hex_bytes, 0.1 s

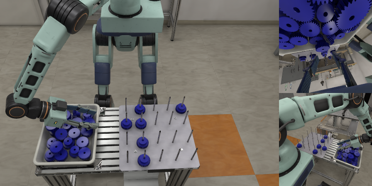R -161 778 514, 79 58 22, -26 0 96, 57. Base. Camera 871, 3 76 64, 100 -4 0

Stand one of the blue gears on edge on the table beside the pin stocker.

86E80978487E80086696A800800800
